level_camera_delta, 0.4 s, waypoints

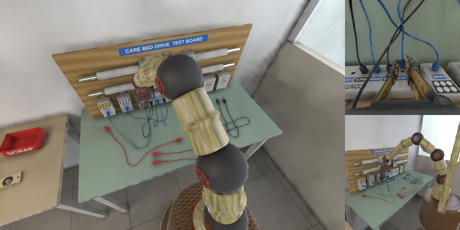R -176 742 648, -8 97 24, -95 0 -32, 17. Base. Head -19 52. Camera 1648, 0 79 61, 100 0 0

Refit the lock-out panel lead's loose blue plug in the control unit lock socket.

R494500521500499499483 E500500
